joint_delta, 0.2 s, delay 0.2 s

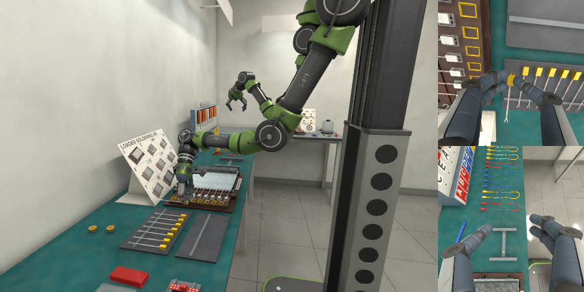R joints 35 9 128 0 -87 126, 445 -562 370, -1 -63 -78, -100 -7 7, 62, tips 0 -40 146, 12 39 146, -12 39 147. L joints -18 18 69 -38 -99 -74, 552 137 68, 0 0 -100, 0 100 0, 7, tips 0 12 144, 12 -12 147, -12 -12 146. Torso joints 749. Base. Camera 258 905 481, 20 -95 -24, -98 -20 0

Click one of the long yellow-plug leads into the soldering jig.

R500500500500500500501t500500500i500500500m500500500 L482487549489654251493t500491496i500508497m500508497 B500500500
